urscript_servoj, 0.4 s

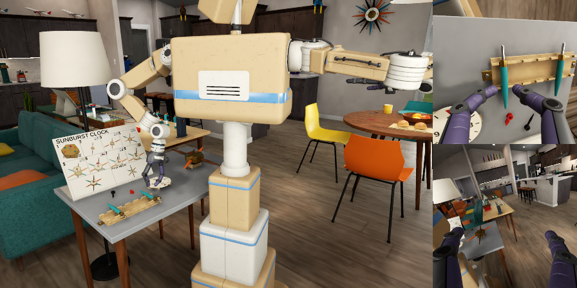R joints 105 123 -100 101 -56 70 144, 233 -452 494, 54 83 -14, 79 -56 -27, 126, tips 0 -74 146, 0 74 147. L joints -27 65 -74 123 -4 -63 67, -121 347 83, -26 10 -96, -90 34 28, 22, tips 0 20 146, 0 -19 146. Torso joints 698. Base. Camera -1069 -385 637, 87 38 -31, 40 -92 -2
servoj([1.8341, 2.1488, -1.7447, 1.7666, -0.9807, 1.2291, 2.5101]) # right
rq_move(0) # right
set_thumb([0.000, -0.074, 0.146]) # right
set_index([0.000, 0.074, 0.147]) # right
servoj([-0.4685, 1.1426, -1.2980, 2.1510, -0.0772, -1.0938, 1.1772]) # left
rq_move(210) # left
set_thumb([0.000, 0.020, 0.146]) # left
set_index([0.000, -0.019, 0.146]) # left
set_torso([0.698])
set_base([0.000, 0.000, 0.0000])

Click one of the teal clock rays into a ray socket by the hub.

servoj([-0.4674, 1.1309, -1.2985, 2.1286, -0.0718, -1.0821, 1.1714]) # left
rq_move(211) # left
set_index([0.000, -0.018, 0.146]) # left
set_base([0.000, 0.000, -0.0002])
